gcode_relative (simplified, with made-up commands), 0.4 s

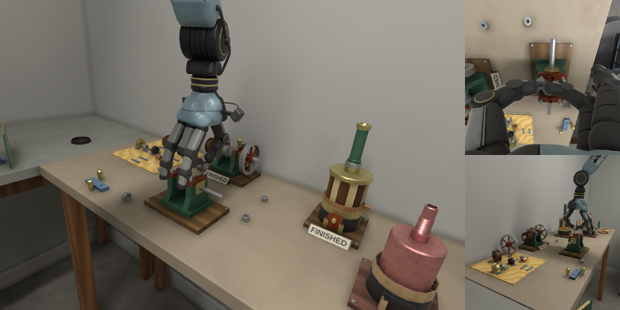R 591 -181 996, 4 -2 -100, -97 23 -4, 12, tips 0 -21 158, 30 95 176, 0 14 160, -30 94 176. Base. Camera 68 -464 1253, 87 35 -36, 40 -91 9

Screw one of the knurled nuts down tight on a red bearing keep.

G91 G1 X0.1 Y0.0 Z-10.0 A0.0 B0.0 C0.0 S0.0
